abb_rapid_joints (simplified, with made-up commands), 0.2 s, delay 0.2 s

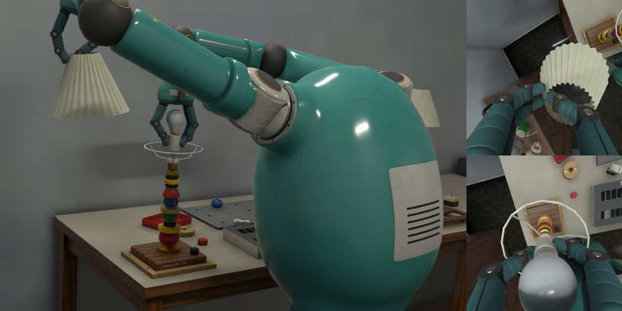R joints 113 13 -66 79 98 -97 -159, 370 150 308, 0 1 -100, -34 -94 -1, 20, tips 0 -19 145, 12 20 146, -12 18 146. L joints 133 96 -86 97 -74 115 -100, 391 424 502, 13 17 -98, -61 -76 -22, 0, tips 0 9 145, 12 -6 147, -12 -6 147. Torso joints 473. Base. Camera -885 1181 601, 70 -69 -19, -69 -72 7
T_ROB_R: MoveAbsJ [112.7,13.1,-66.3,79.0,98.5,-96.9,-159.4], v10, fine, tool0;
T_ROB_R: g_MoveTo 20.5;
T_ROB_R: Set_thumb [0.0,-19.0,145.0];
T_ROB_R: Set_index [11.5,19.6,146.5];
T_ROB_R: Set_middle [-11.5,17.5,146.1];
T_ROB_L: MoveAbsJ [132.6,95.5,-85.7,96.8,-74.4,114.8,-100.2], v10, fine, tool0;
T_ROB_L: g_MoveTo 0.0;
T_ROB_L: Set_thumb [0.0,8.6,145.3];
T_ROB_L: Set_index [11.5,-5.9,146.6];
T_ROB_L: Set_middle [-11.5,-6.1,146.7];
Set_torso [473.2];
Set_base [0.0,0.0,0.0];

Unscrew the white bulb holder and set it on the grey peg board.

T_ROB_R: MoveAbsJ [114.2,18.3,-64.1,79.6,101.1,-100.3,-154.0], v200, fine, tool0;
T_ROB_R: g_MoveTo 5.6;
T_ROB_R: Set_thumb [0.0,2.3,135.1];
T_ROB_R: Set_index [11.5,0.6,139.0];
T_ROB_R: Set_middle [-11.5,1.5,139.7];
T_ROB_L: MoveAbsJ [132.4,95.3,-85.8,96.8,-74.3,114.7,-100.2], v10, fine, tool0;
T_ROB_L: Set_thumb [0.0,0.9,141.6];
T_ROB_L: Set_index [11.5,-0.7,144.4];
T_ROB_L: Set_middle [-11.5,-0.6,144.3];
Set_base [-0.1,0.0,0.0];
